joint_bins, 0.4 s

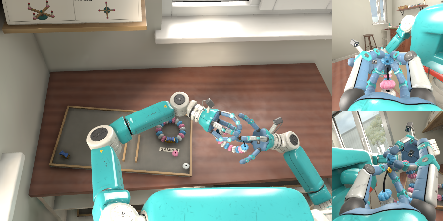R joints 18 33 -17 116 144 -58 78, 343 -104 224, -16 89 42, 38 45 -81, 6, tips 0 -9 123, 76 0 122, 0 10 123, -76 0 122. L joints 69 30 -57 90 -22 56 -128, 355 -82 246, -56 -83 5, -59 44 68, 21, tips 0 17 123, 17 0 123, 0 -17 123, -17 0 123. Torso joints 367. Base. Camera -138 196 1080, 57 -5 -82, -3 -100 4

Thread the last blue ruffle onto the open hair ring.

128 128 128 128 128 128 128 0 128 128 128 128 128 128 128 128 128 128 128 128 129 129 125 127 124 129 129 12 128 128 128 128 128 128 128 128 128 128 128 128 128 128 128 128
